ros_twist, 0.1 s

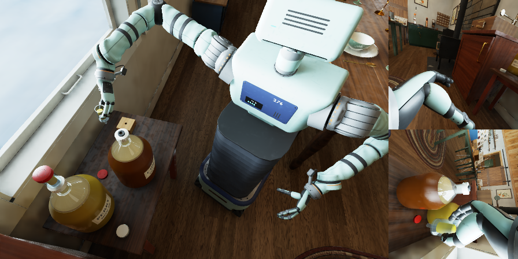R 476 -466 899, 49 -24 -84, 44 90 0, 29, tips 13 18 104, 18 59 105, 3 61 105. L 271 234 676, 34 -78 -53, -91 -42 3, 81, tips 13 10 103, 18 -89 104, 3 -89 105. Base. Camera 680 62 1485, -49 -31 -82, -59 80 5

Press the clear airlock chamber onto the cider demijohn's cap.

right_twist: {linear: {x: 0.060, y: 0.077, z: 0.110}, angular: {x: 0.00, y: 0.00, z: 0.00}}
right_gripper: {position: 0.014}
right_thumb: {thumb_x: 0.000, thumb_y: 0.000, thumb_z: 0.000}
right_index: {index_x: 0.000, index_y: 0.000, index_z: 0.000}
right_middle: {middle_x: 0.000, middle_y: 0.000, middle_z: 0.000}
left_twist: {linear: {x: 0.000, y: 0.000, z: 0.000}, angular: {x: 0.00, y: 0.00, z: 0.00}}
left_gripper: {position: 0.081}
left_thumb: {thumb_x: 0.000, thumb_y: 0.000, thumb_z: 0.000}
left_index: {index_x: 0.000, index_y: 0.000, index_z: 0.000}
left_middle: {middle_x: 0.000, middle_y: 0.000, middle_z: 0.000}
cmd_vel: {linear: {x: 0.000, y: 0.000}, angular: {z: 0.00}}
